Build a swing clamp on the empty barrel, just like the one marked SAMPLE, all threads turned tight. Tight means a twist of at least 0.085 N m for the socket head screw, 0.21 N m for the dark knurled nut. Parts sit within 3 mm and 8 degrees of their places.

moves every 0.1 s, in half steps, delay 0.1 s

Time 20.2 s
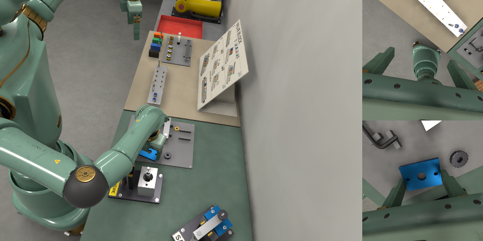C550 R494698364501600501593499464071e463629299 L467632466501600500533500406110e411593511

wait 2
R498478499
R499456498500504500500
R500428492500520500500
R499410481500538500500
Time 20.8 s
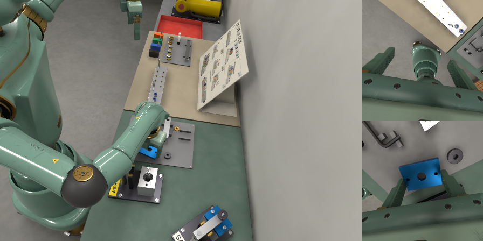C550 R494692364501600501592499461071e463627299 L467632466500600500533500406110e411593511

R500398471500558500500
R500398463500570500500
R500402454500576500500
R500410446500578500500
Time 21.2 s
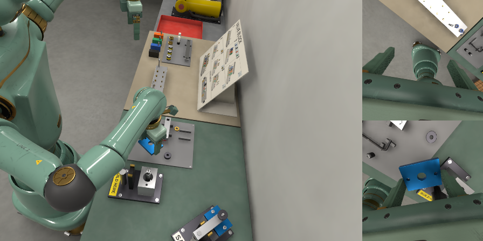C550 R494671357502600501567499426071e460618294 L467632466500600500533500406110e411593511

R500430432500578500500
R501454415500578500500
R500476409500574500500
R501492413500566500500
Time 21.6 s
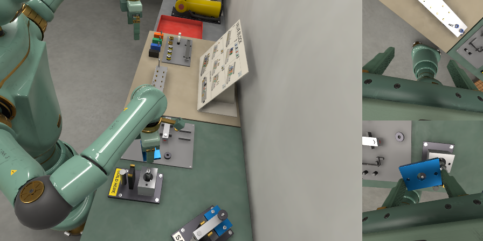C550 R494659342502600501517500402071e452613285 L467632466501600500533500406110e411593511

R499510444500542500500
R499522475
R500518494 L499500502
hold
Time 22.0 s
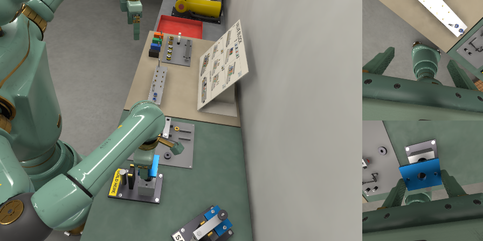C550 R494661332502600500492500400071e446615277 L467632466501600500533500406110e411593511

hold
hold
R496512499499502502500
R496526499
R497534497
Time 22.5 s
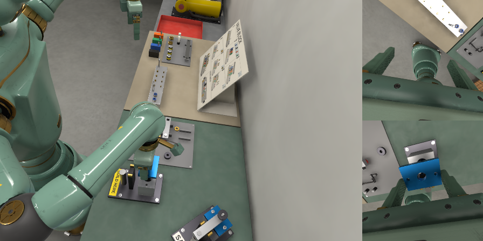C550 R494662332502600500492500400071e446616277 L467632466501600500533500406110e411593511

R499534498502500501500
R498532499
R498528501
R498516501
